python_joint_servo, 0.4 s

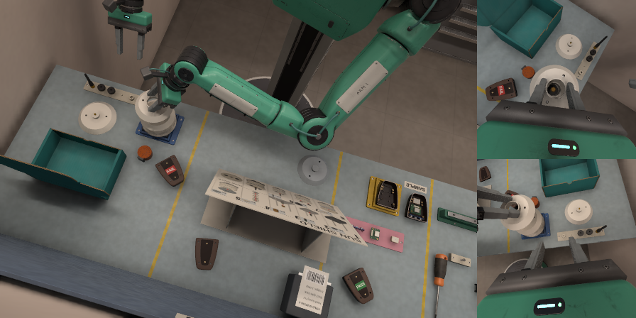R joints 14 94 -38 131 -123 38 36, 469 -397 201, 54 20 -82, 32 -95 -2, 51. L joints 52 -6 -69 86 -148 76 28, 552 -254 176, 37 -44 -82, -76 -65 0, 42. Torso joints 776. Base. Camera 849 134 1030, -32 -9 -94, -54 84 11
right.servo_j([0.251, 1.643, -0.664, 2.288, -2.152, 0.666, 0.620])
right.gripper.move(0.051)
left.servo_j([0.906, -0.112, -1.206, 1.505, -2.590, 1.332, 0.493])
left.gripper.move(0.042)
torso.move(0.776)
base.move(0.000, 0.000, 0.000)

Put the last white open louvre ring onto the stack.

left.servo_j([0.869, -0.103, -1.236, 1.470, -2.619, 1.268, 0.489])
left.gripper.move(0.032)
